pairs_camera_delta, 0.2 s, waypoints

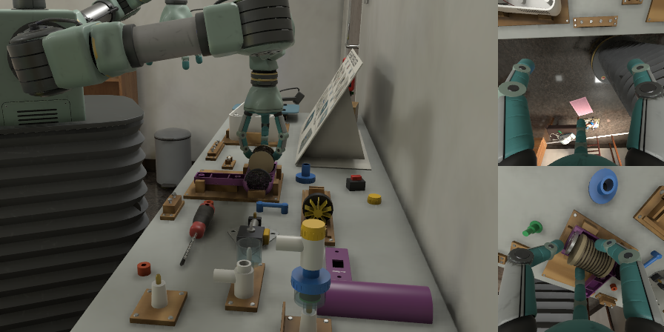R 32 -37 1159, -1 95 30, -11 29 -95, 54, tips 0 -38 147, 30 15 150, -29 14 150. L -195 -288 1385, -1 95 31, 37 29 -89, 142, tips 0 82 147, 71 -41 147, -71 -41 147. Base. Camera 396, 1 -95 -31

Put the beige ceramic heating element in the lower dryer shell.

R: position x=+0 y=+6 z=+2 rotation rx=+0.4 ry=-0.5 rz=-0.1 grip=-15 thumb thumb_x=+0 thumb_y=+0 thumb_z=+0 index index_x=-10 index_y=-2 index_z=-2 middle middle_x=+10 middle_y=-2 middle_z=-2 | L: position x=+0 y=+0 z=+0 rotation rx=+0.1 ry=+0.0 rz=+0.0 | base forward=+0 left=+0 turn_left=+0.0
